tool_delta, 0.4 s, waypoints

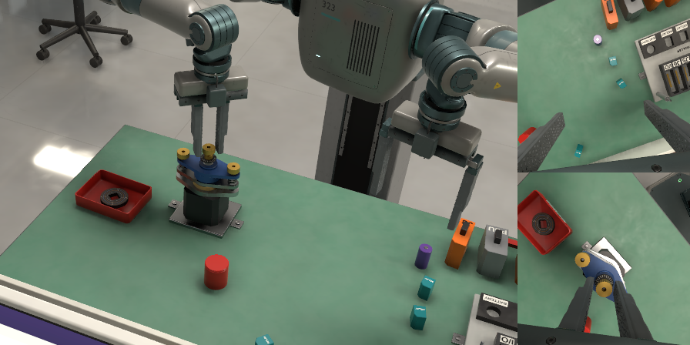R -31 875 1185, 0 100 0, 95 0 32, 33. L 319 786 946, -1 100 0, 83 0 -56, 128. Camera 1051, 5 62 79, 100 -8 0

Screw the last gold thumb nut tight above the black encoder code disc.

R500500500500500537467 L500500500500500500500
